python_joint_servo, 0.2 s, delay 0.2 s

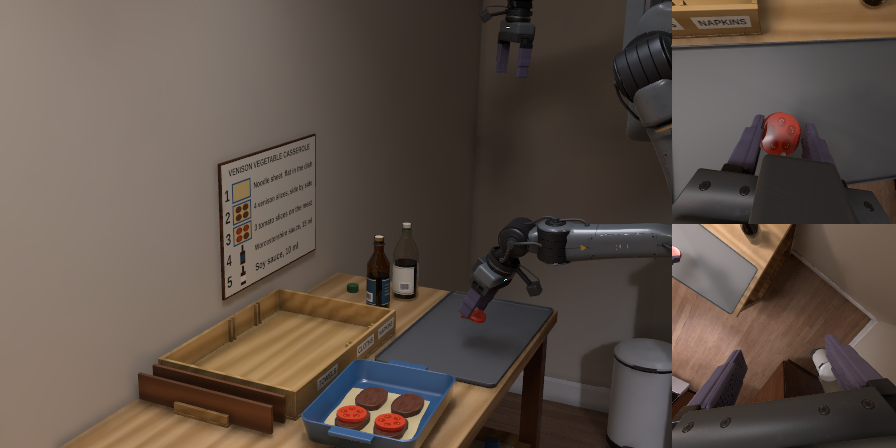R joints 153 44 -136 111 -76 37 -80, 446 -300 565, 6 3 -100, 71 -70 3, 94. L joints -28 -7 -1 116 -7 -59 -13, 367 180 94, 47 -14 -87, -27 -96 0, 47. Torso joints 731. Base. Camera -175 1927 790, 43 -86 -27, -89 -45 0
right.servo_j([2.671, 0.773, -2.381, 1.944, -1.319, 0.647, -1.400])
right.gripper.move(0.094)
left.servo_j([-0.489, -0.115, -0.011, 2.016, -0.126, -1.037, -0.221])
left.gripper.move(0.047)
torso.move(0.731)
base.move(0.000, 0.000, 0.000)

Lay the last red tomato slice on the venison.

left.servo_j([-0.377, -0.169, 0.306, 1.968, -0.386, -1.055, -0.082])
